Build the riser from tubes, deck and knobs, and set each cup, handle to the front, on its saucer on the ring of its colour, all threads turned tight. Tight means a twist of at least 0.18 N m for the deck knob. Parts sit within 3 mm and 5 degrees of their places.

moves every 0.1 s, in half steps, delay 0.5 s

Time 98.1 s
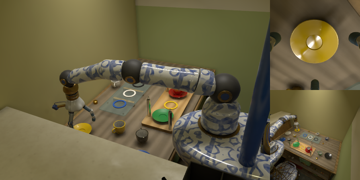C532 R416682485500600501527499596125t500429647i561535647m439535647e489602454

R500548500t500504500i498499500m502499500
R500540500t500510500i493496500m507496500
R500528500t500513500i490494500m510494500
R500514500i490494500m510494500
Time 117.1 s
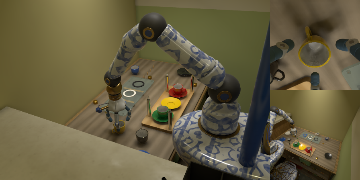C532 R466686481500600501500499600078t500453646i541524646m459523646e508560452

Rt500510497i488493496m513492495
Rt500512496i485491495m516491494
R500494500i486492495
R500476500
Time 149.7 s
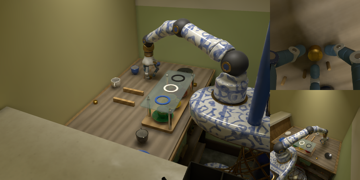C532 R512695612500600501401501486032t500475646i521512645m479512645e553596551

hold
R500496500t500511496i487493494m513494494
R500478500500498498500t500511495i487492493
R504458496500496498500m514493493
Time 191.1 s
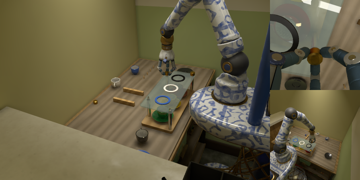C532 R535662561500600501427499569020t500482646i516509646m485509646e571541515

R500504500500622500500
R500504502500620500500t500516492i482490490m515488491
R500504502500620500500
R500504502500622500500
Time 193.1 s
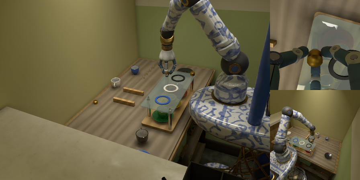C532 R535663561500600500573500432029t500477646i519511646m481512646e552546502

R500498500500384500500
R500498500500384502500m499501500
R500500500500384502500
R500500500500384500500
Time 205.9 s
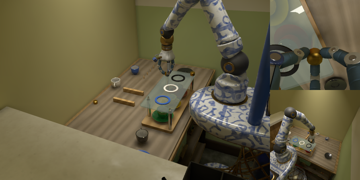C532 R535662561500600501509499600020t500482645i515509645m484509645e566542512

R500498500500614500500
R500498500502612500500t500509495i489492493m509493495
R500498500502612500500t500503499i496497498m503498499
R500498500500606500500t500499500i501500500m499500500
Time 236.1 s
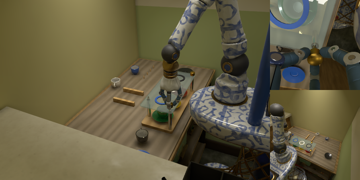C532 R527659475500600501570500429020t500482646i516509646m484509646e576534495

R500502498500500500500i481493491m520491489
hold
R500502498500508500500
R500502498500550500500
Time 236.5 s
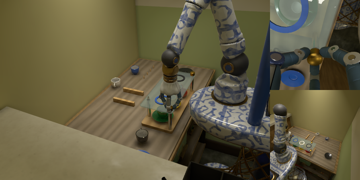C532 R527662475500600501570501429020t500482646i516508646m484508646e572535496

R500502498500594500500
R500502498500616500500
R500502498500620500500
R500502498500622500500
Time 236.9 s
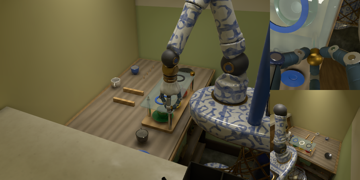C532 R527662475500600501569500427020t500482646i516508646m484508646e572535496

R500502498500622500500
R498502500500620500500
R498502500500620500500
R498502500500620500500
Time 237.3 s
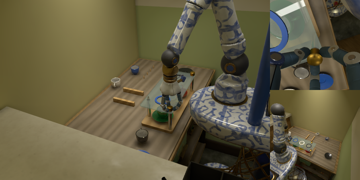C532 R527662475500600500497500400020t500482646i516508646m484509646e573534491

R498502500500620500500
R498502500500622500500
R498502500500622500500
R498502500500620500500
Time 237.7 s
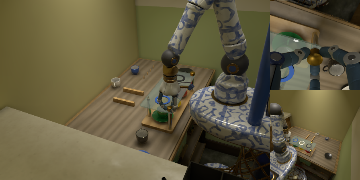C532 R527662475500600500420500440020t500482646i516508646m484509646e573534487

R500502500500620500500
R500502502500622500500
R500502502500622500500
R500502502500622500500
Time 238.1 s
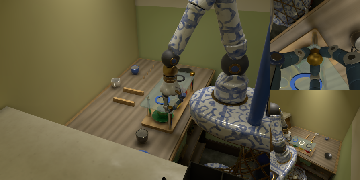C532 R527662475500600500403500525020t500482646i516508646m484509646e573534484

R500502502500620500500i480494490m519490489
R500502500500620500500
R500502500500620500500t499510495i485495493m515492492
R500502502500620500500t500503499i495498498m505497498
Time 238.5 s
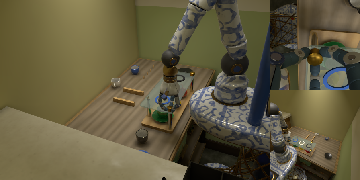C532 R527662475500600500459499591020t500482646i516508646m485509646e574533482

R502502500500614500500t500499500i501500500m500501500
R502502500500572500500t500499500m500501500
R500502500500526500500t500498500i501501500m499501500
Rt500498500i501501500m498501500
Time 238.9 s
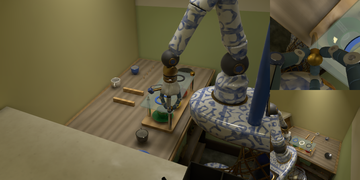C532 R527662475500600501546499589020t500482646i516509646m484509646e574533480

Rt500497500i503502500m497501500
hold
Ri503502500m497501500
R500500500500492500500t500498500i502502500m497502500
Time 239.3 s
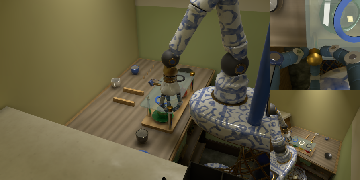C532 R527663475500600501585500553024t500480646i518509646m483510646e574534479

R500500500500450500500t500497500i503503500m497502500
R500500500500406500500t500497500
R500500500500386500500
R500498500500382500500m499501500
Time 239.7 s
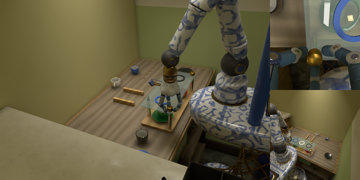C532 R527663475500600501585500552030t500477646i520510646m480511646e574534479

R500498500500380500500
R500500500500380500500
R500500500500382500500
R500498500500382498500
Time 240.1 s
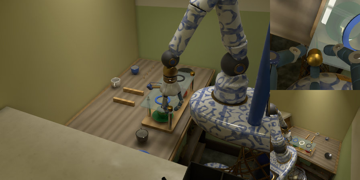C532 R527663475500600501542499591036t500474646i523513646m477513646e574534480

R500498500500382498500e496500518
R500500500498382500500
R500500502498380500500
R500500500500380500500
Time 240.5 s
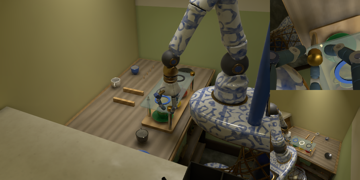C532 R527663475499600501455499589037t500474646i523513646m477514647e574533482

R500498500500382500500
R500498500500382500500
R500500500500382500500
R500500500500380500500
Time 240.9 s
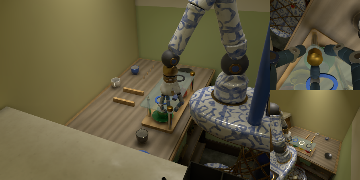C532 R527662475500600500402499520037t500474646i523513646m477514647e573534485

R500498500500380500500
R500498500500382500500
R500500500500382500500
R500500500500382500500
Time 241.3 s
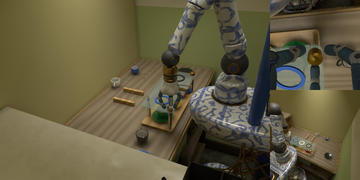C532 R527662475500600500423500436037t500474646i523513646m477514647e573534488

R502498500500382500500
R502498500500382500500
R500500500500382500500
R500500500500380500500t500502500i498499500m502499500
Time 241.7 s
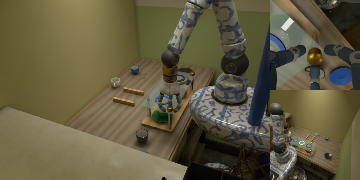C532 R527662475500600500502500400037t500474646i523513646m477514647e573534491

R500500500500380500500t500507500i493496500m507496500
R500498500500390502500t500511500i490495500m510494500
R500498500500432502500t500502500i497498499m504498499
R500500500500476500500t500506497i491495496m509495495
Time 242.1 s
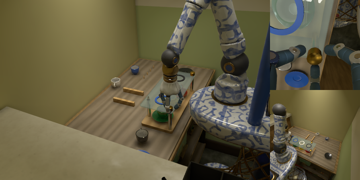C532 R527662475500600501579500439037t500474646i523513646m477514647e572535497

Rt500511494i486491492m515492491
Rt500515493i483490491m517491491
R500498500500508500500t500513494
R500498500500550500500m515491492
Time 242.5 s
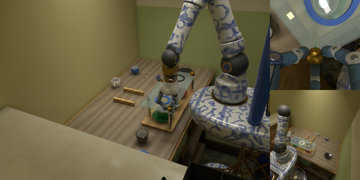C532 R527662475499600501600501509024t500480647i517510647m483510647e571537504

R500498500500594500500
R500498500500614500500
R500498500500616500500
R502498500500616500500
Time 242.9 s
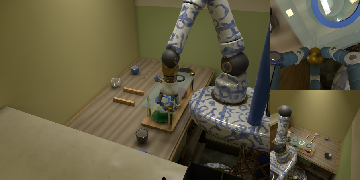C532 R527662475500600501600500509021t500481645i516509645m485509645e570538504

R500498500500616500500
R500498500500618500500
R500498500500618500500
R500498500500616500500
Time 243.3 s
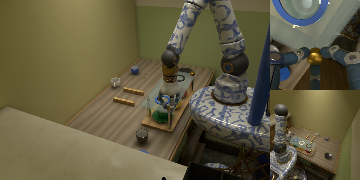C532 R527662475500600501577501436020t500481645i516509645m485509645e572535496

R500498500500616500500
R500498500500618500500
R500498500500616500500
R500498500500616500500
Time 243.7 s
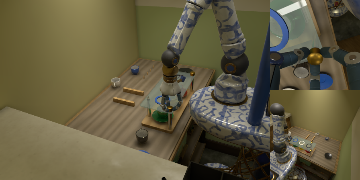C532 R527662475500600501499501400020t500481645i516509645m485509645e573534491

R500498500500618500500
R500498500500618502500i485490491m514491492
R500498500500616502500
R500498500500616500500
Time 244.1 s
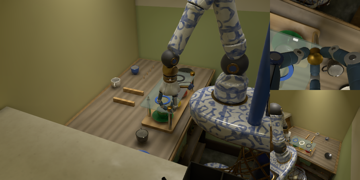C532 R527662475500600501423501437020t500481645i516509645m485509645e573534487

R500498500500618500500
R500498500500618502500
R500498500500616502500
R500498500500616500500
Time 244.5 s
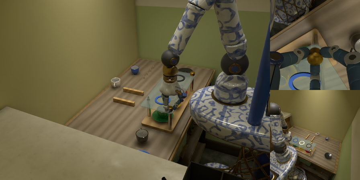C532 R527662475500600501402500519020t500481645i516509645m485509645e573534484

R500498500500618500500
R500498500500618500500
R500498500500616500500t500510496i488493494m510492495
R500498500500616500500t500503498i496498498m504497498
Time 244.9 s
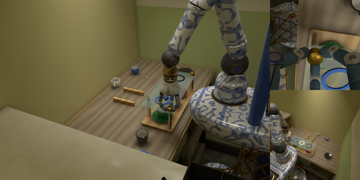C532 R527662475500600500453499588020t500481645i516508645m485509645e574533482

R500498500502608500500t500499500i501500500m499500500
R500498500502568500500t500499500i501500500m499501500
R500500500500524500500t500499500i501501500m499501500
R500500500500504500500t500498500i501501500m498501500
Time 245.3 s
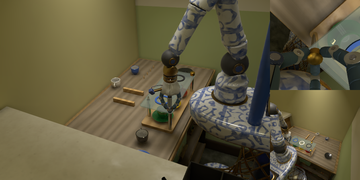C532 R527662475500600500538500592021t500481645i516508645m485509645e574533480

Ri501501500
hold
R500500502500492500500t500498500i502502500m498501500
R500500502500450500500t500496500i504503500m496502500
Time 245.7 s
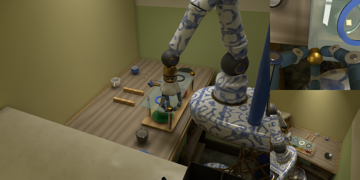C532 R527662475500600500579500561025t500480646i518509646m483511646e574533479

R500500500500406500500
R500500500500386500500t500497501
R500498500500382500500i501501501m498501501
R500498500500382500500i501501501
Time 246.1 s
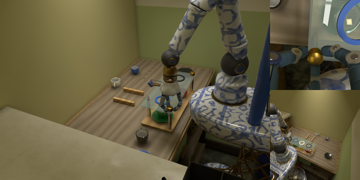C532 R527662475500600501578500563028t500478646i519510646m481511646e574533479

R502500500500382500500
R500500500500382500500
R500500500500382498500
R500500500500382498500
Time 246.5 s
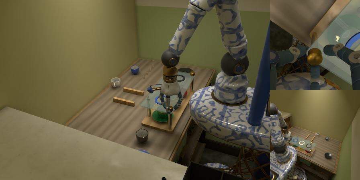C532 R527662475500600501511499599036t500473646i523513646m478513646e574533481

R500500500500382500500e498500518
R500498502500382500500
R500498502500382500500
R500500500500382500500
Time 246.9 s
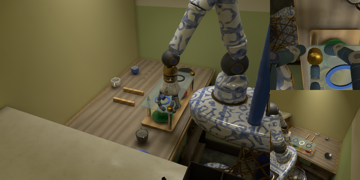C532 R527662475500600501429499571038t500473647i523513647m477514647e574533483

R500500498500382500500
R500500500500382498500
R500500500500382498500
R500500500500382500500
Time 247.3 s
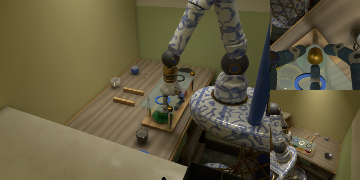C532 R527662475499600501401500490038t500473647i523513647m477514647e573533486

R500498500500382500500
R500498500500382500500
R500500500500382500500
R502500500500382500500
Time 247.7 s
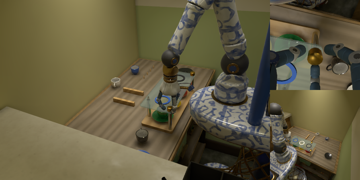C532 R527662475500600501446501416038t500473647i523513647m477514647e573534489

R500500500500382500500
R500500502500382500500
R500500500500382500500t500503500i497499500m503498500
R500500500500382500500t500508500i492496500m508495500
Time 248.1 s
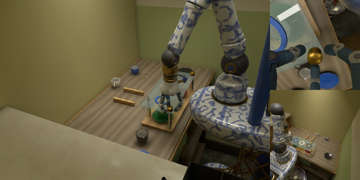C532 R527662475500600501531501405038t500473647i523513647m477514647e572534493

R500498500500390500500t500503500i497499499m503498499
R500498500500432500500t500506498i491495496m509495496
R500500500498476500500t500503500i497498500m504498500
Rt500504501i497498501m499500501
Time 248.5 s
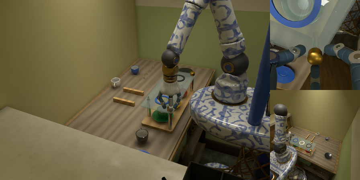C532 R527662475500600501594501465037t500474647i523513647m477514647e571536499

Rt500501499i498499499m502499499
R500500500500510500500t500506497i491495495m510495495
R502500500500550500500t500509495i488493492m514492492
R502500500500594500500
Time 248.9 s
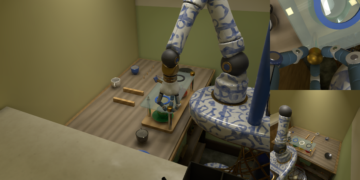C532 R527662475500600500598500517024t500480646i517510646m483510646e570538505

R500498500502614500500i488494493
R500498500502618500500t500511495i486494493m514493493
R500498502500618500500t500512494i484493491m515491491
R500498502498618500500i483492491m516491491
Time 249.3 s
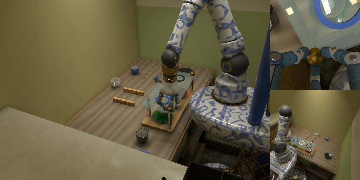C532 R527662475500600500600500502022t500481646i516509646m484510646e571537504

R500498500500618498500
R500498500500618498500
R502498500500618500500
R502498500500618500500
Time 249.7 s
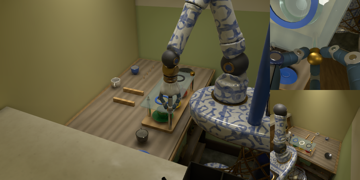C532 R527663475499600501565501424021t500482645i516509645m485509645e572535495

R500498500500618500500
R500498500500618500500
R500498500500618500500
R500498500498618500500
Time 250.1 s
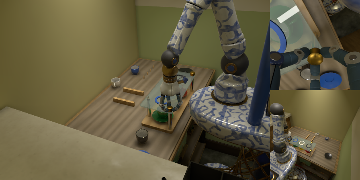C532 R527663475499600500482500402020t500482645i516509645m485509645e573534490

R500498500498618500500
R500498500500618500500
R500498500500618500500
R500498500500618500500
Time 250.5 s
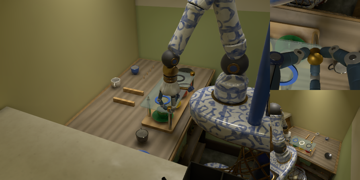C532 R527663475499600501412500452020t500482645i516509645m485509645e573534486

R500498500500620500500
R500498500500618500500
R500498500498618500500i483493491
R500498500500618500500
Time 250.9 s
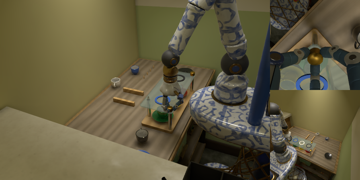C532 R527663475499600500407499538020t500482645i516509645m485509645e573533484

R500498500500618500500
R500498502500618500500t500508496i487495493m512493493
R500498502500618500500t500503499i495498498m504498498
R500498500500610500500t500499500i501500500m500501500
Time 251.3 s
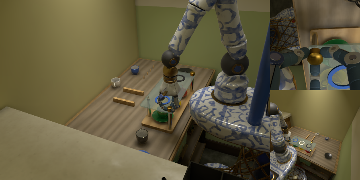C532 R527663475500600500472500596020t500482645i516509645m485509645e573533482

R500498500502570500500t500499500m499501500
R500498502502526500500t500498500i502501500m499501500
Rt500498500m498501500
Ri502501500
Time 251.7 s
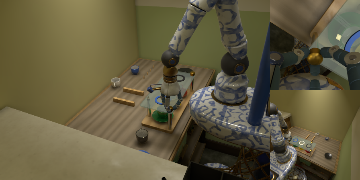C532 R527663475500600500557500582021t500481645i516509645m484509645e573533480

R500500500500490500500t500499500i502501500
R500500500500450500500t500498500i503502500m497501500
R500500500500406500500t500497500i503502500m496502500
R500500500500386500500t500496501i503502501
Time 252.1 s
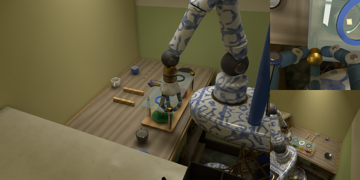C532 R527662475500600500580500561026t500478646i518510646m482511646e574533479

R500500500500382500500i502502501m497502501
R500500500500382500500
R500500500500382500500
R500498500498382500500
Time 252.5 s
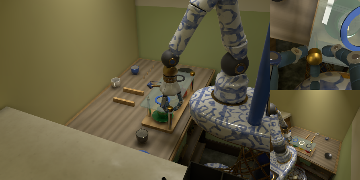C532 R527663475500600501553500585031t500476646i521511646m480512646e574533480

R500498500500382500500
R500500500500382500500i501500500e498502518
R500500500500382498500
R500500502500382500500
